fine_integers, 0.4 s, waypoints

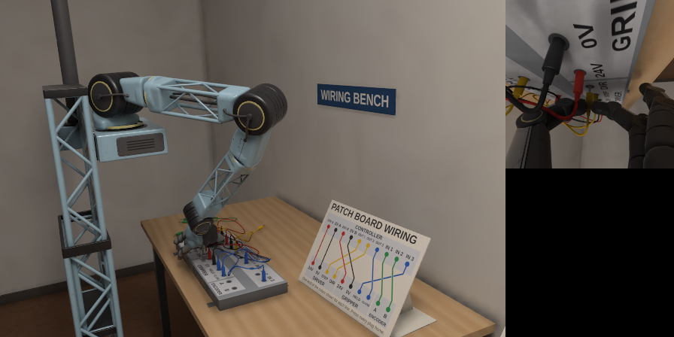R 319 60 75, 25 68 -69, -95 32 -3, 4, tips 0 -16 159, 30 95 176, 0 12 160, -30 104 173. Base. Camera -149 -1488 765, 39 89 -24, 91 -41 -5
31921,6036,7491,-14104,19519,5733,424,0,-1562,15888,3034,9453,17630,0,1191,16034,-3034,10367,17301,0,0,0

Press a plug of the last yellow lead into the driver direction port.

31933,6035,6877,-14053,19544,5823,0,0,352,14593,3034,9573,17567,0,-1601,14040,-3034,10803,16996,25,5,-6
